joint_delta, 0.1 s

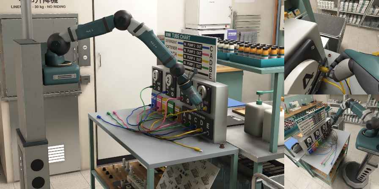R joints 29 63 74 14 78, 691 -313 180, 52 38 -77, 0 -89 -45, 0, tips 15 38 124, 16 56 126, 6 45 65. Torso joints 879. Camera -394 -2022 707, 40 89 -22, 91 -41 0

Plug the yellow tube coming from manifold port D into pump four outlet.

R508474522503497509t501490501i499509500m500499508
